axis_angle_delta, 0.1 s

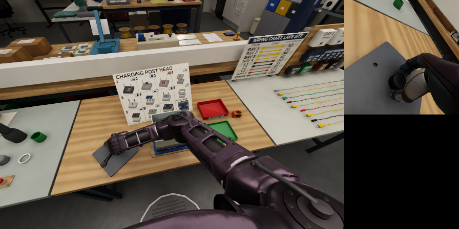R 435 214 25, 0 0 -100, 75 66 0, 35, tips 13 16 105, 20 64 106, 5 63 105, -8 34 55, -17 33 50. Base. Head -13 52. Camera 125 -17 643, 61 -14 -78, -22 -98 0

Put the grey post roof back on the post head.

position: 0.0 0.0 -0.5; rotation: -0.01 -0.95 -0.30 0.2; gripper: 2.8; thumb: 0.0 0.4 0.0; index: 0.0 -0.1 0.0; middle: 0.0 -0.5 0.0; ring: 0.0 0.0 -0.1; little: 0.0 0.0 0.0
base: 0.0 0.0 0.0
